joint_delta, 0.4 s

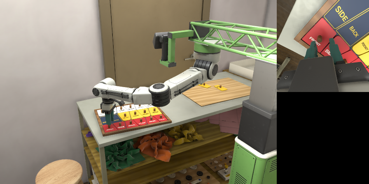R joints -112 83 91 77 -83 -87 -14, 510 524 57, 0 0 -100, 76 -64 0, 33. Torso joints 366. Base. Camera -678 875 762, 84 -38 -39, -42 -91 -3

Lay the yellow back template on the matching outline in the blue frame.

R484520507674486487403500 B500500500
